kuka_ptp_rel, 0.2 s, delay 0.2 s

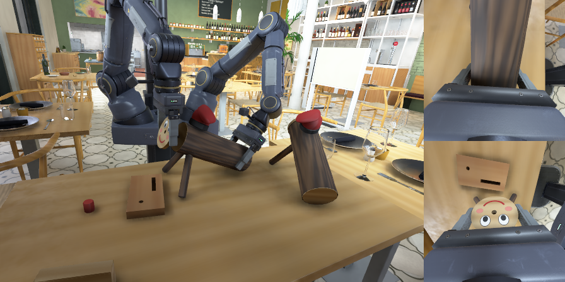R joints -44 41 -30 91 -1 59 101, 478 -63 963, 0 -2 -100, -99 -14 0, 93. L joints 23 39 9 109 25 35 60, 447 156 848, 9 -63 -77, -99 -14 0, 90. Torso joints 504. Base. Camera 1088 -156 1188, -87 32 -36, 33 94 5

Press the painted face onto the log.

R: PTP_REL {A1 -0.09, A2 0.13, A3 0.06, A4 -0.16, A5 0.04, A6 0.08, A7 0.15}
R: GRIP(82.8)
L: GRIP(79.9)
